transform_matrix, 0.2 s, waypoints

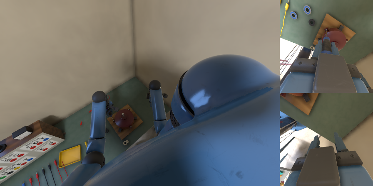R 353 -380 201, 0 0 -100, 75 -66 0, 52. L 477 -65 220, 0 -1 -100, 35 -94 1, 30. Base. Camera 86 -45 951, 44 -35 -83, -62 -78 0
right matrix: 0.656 0.755 0.000 0.353 0.755 -0.656 0.000 -0.380 0.000 0.000 -1.000 0.201; gripper: 0.052
left matrix: 0.938 0.347 -0.001 0.477 0.347 -0.938 -0.009 -0.065 -0.004 0.008 -1.000 0.220; gripper: 0.030
base: 0.000 0.000 0.000

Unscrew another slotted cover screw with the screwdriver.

right matrix: 0.656 0.755 0.000 0.352 0.755 -0.656 0.000 -0.380 0.000 0.000 -1.000 0.201
left matrix: 0.987 -0.160 0.000 0.477 -0.160 -0.987 -0.005 -0.064 0.000 0.005 -1.000 0.220; gripper: 0.020
